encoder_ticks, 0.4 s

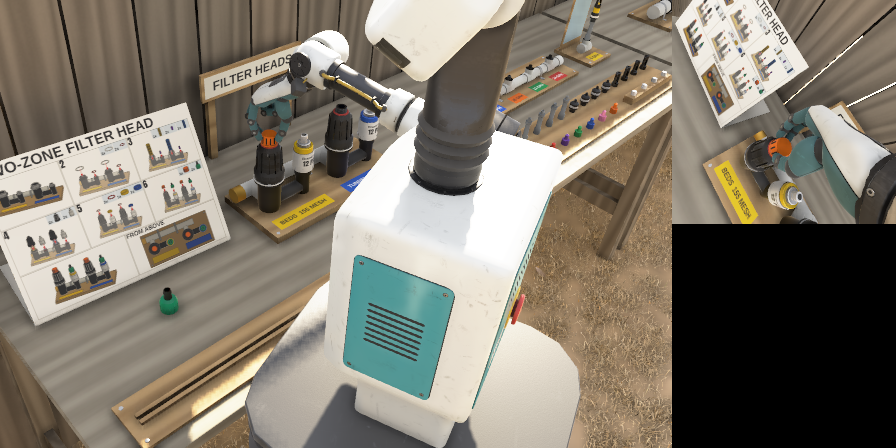R joints 15 55 85 63 -67 -15, 482 -529 214, -1 1 -100, 99 17 -1, 25, tips 16 30 124, 24 68 125, 6 72 126, -9 41 63, -21 39 57. Torso joints 460. Base. Camera -120 497 987, 30 -70 -65, -90 -44 6
2216,2674,3016,2769,1291,1879,25,16,30,124,24,68,125,6,72,126,-9,41,63,-21,39,57,460,0,0,2048

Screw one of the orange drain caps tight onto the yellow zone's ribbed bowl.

2192,2569,3105,2345,1210,2432,10,17,53,115,22,55,121,5,57,120,-10,41,59,-21,40,53,460,0,0,2048
